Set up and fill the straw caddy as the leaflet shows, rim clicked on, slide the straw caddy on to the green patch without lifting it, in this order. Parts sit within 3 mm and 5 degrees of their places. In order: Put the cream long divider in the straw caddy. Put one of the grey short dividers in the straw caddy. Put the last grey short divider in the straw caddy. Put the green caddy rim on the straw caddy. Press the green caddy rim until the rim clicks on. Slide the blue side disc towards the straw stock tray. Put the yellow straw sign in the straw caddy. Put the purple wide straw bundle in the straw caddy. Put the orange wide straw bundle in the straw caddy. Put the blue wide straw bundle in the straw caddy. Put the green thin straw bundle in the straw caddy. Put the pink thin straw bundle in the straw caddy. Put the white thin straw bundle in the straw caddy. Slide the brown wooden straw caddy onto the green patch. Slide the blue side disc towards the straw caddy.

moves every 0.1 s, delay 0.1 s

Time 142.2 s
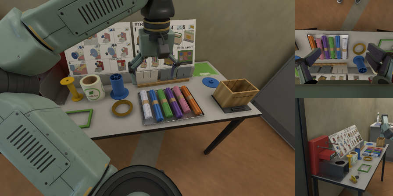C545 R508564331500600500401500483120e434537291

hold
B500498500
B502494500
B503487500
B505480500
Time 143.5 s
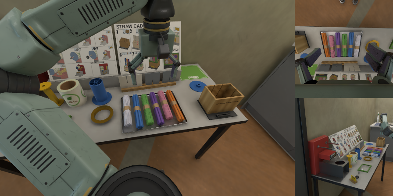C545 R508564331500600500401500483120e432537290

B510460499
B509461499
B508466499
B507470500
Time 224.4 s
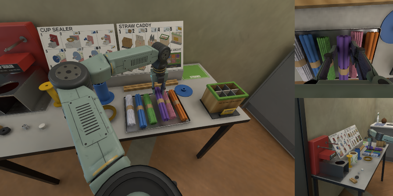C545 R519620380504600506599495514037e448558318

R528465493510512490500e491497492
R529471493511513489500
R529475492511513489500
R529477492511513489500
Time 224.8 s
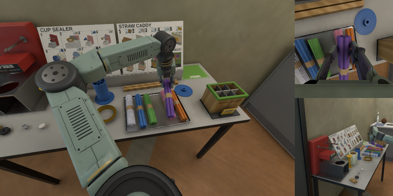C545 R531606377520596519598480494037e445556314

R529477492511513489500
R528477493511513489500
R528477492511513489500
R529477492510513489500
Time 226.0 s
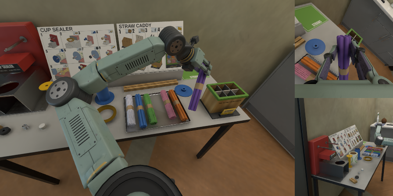C545 R567577366574560531561460431037e442570316

R528476491511513489500
R528477491511513489500
R528477492511513489500
R529477493512512489500
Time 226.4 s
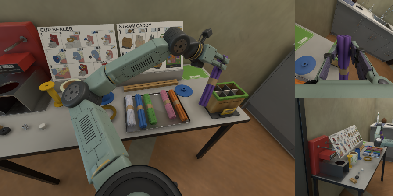C545 R579567363587544524541465416037e447577321

R530477494512512488500
R531479498512511488500
R533483503513510488500
R536488511514507487500
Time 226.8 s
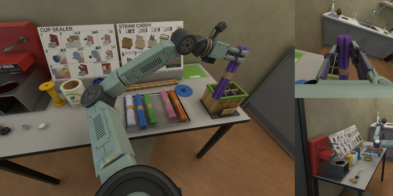C545 R591557361596525515521476405037e456585326

R539491519514504486500
R540496526514502486500
R539500530514500487500
R529507525510499490500
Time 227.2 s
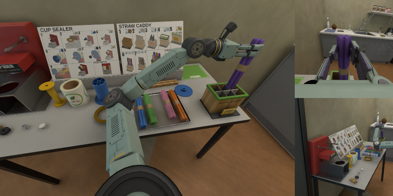C545 R608554369599504511511493401037e472595332

R519511516507499493500
R508508507
hold
R500500501
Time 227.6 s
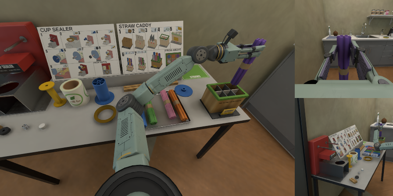C545 R615558375599495512512500401037e483604333

hold
hold
R500499499e491487501
Re482472502
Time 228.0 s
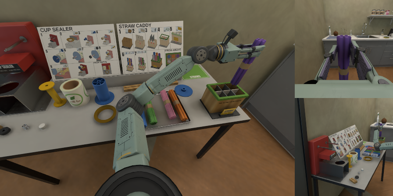C545 R615558375599495512512500401037e483604333

Re480465502
R499501501e483466501
Re487469500
Re490473499
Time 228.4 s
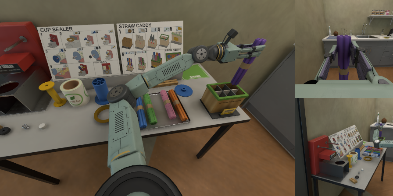C545 R615557375599495512512500401037e476592334

Re492474499
hold
hold
hold
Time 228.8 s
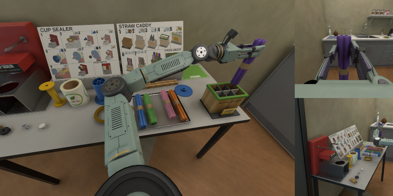C545 R615557375599495512512500401037e473582333

hold
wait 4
R501500499500496500500
R501500498500491500500
R502500495500487500500
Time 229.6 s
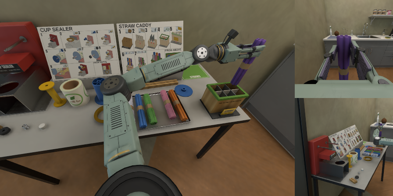C545 R615558375599495516516500401037e473580333

R501501495500484500500e500415482
R501502496500482500500
R500502498500481500500e521424475
R500501498500480500500e526441478
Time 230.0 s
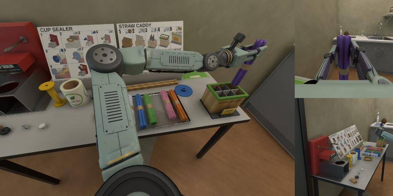C545 R615558373592494538538500407037e472550327

R500501498500481500500e523467488
R501503497500483500500e519484495
R501504497500487501500e514496501
R501507498500492501500e508505505
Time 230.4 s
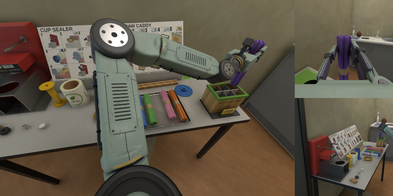C545 R615559373580494559560500420037e481534321

R501511498e502512508
R500516500e498522512
R501519501e496530515
R501525501499500500500e495540518
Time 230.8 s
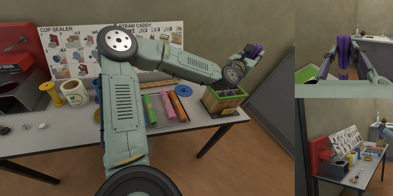C545 R615564372577495563563500423037e482538324

R502532501e495547519
R503534502499500501500e499540515
R503535502499500502500
R504535503498500502500
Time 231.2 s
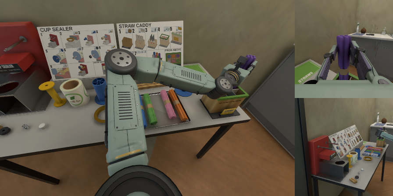C545 R616577373577496563563500423037e481555331

R503533503498500502500
R502525502
R501516500
R501508499
